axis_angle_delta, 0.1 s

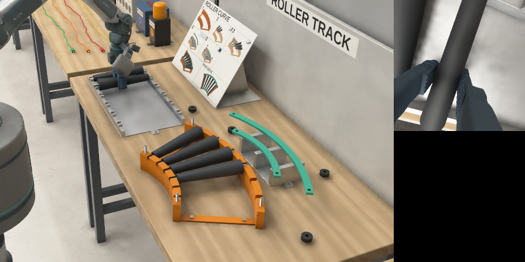R 670 230 879, 0 0 -100, -23 -97 0, 35. Base. Camera -338 -1369 1838, 56 64 -52, 77 -64 3

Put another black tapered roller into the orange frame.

position: 0.1 -0.4 4.1; rotation: -0.10 0.10 -0.99 0.5; gripper: 1.9
base: 0.0 0.0 0.0
